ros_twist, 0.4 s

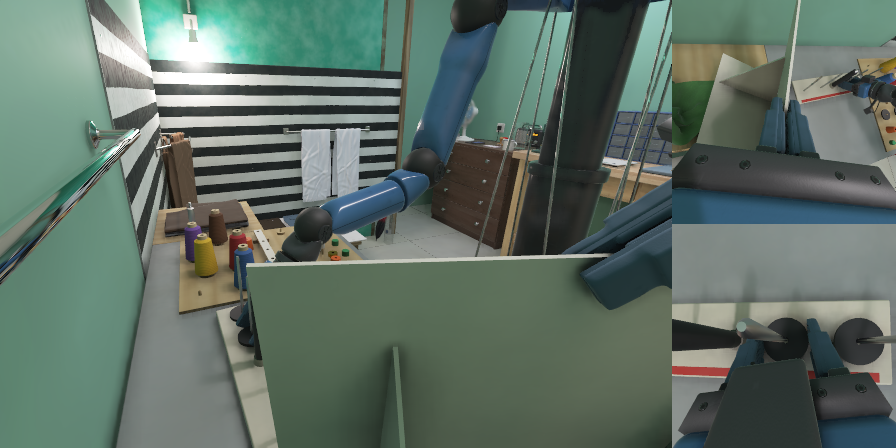R 654 -324 35, 60 -13 -79, -21 -98 1, 52. L 710 133 353, 41 -60 -69, -70 -69 18, 7. Base. Camera 937 132 443, -70 -62 -36, -67 74 2

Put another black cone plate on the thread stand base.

right_twist: {linear: {x: -0.001, y: 0.001, z: 0.000}, angular: {x: 0.00, y: 0.00, z: 0.00}}
right_gripper: {position: 0.064}
left_twist: {linear: {x: 0.000, y: 0.000, z: 0.000}, angular: {x: 0.00, y: 0.00, z: 0.00}}
left_gripper: {position: 0.000}
cmd_vel: {linear: {x: 0.000, y: 0.000}, angular: {z: 0.000}}
